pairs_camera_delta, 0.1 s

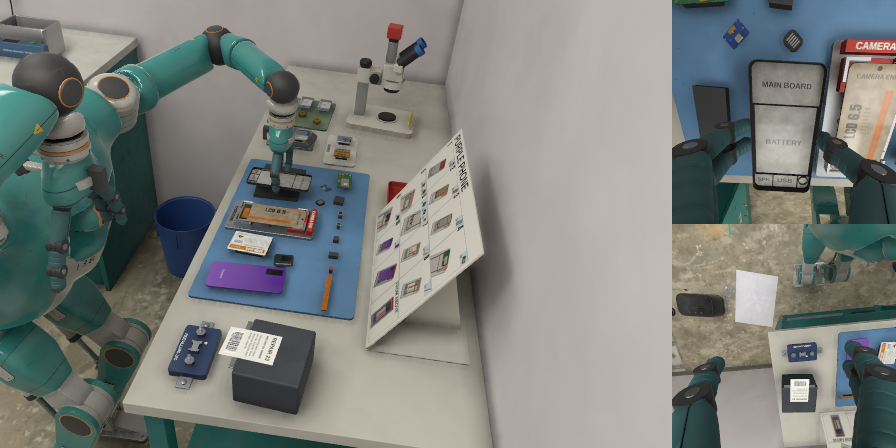R -345 29 750, -9 79 60, 15 -59 79, 126, tips 0 -75 146, 12 74 147, -12 74 147. L -137 -115 1320, -9 78 62, -13 60 -79, 67, tips 0 43 145, 12 -42 147, -12 -42 147. Base. Camera 782, 9 -79 -60

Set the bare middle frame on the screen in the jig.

R: position x=+0 y=+0 z=+0 rotation rx=+0.1 ry=+0.0 rz=+0.0 | L: position x=-3 y=+30 z=-40 rotation rx=+0.0 ry=-0.4 rz=-0.3 grip=-15 thumb thumb_x=+0 thumb_y=-6 thumb_z=+0 index index_x=+0 index_y=+5 index_z=+0 middle middle_x=+0 middle_y=+5 middle_z=+0
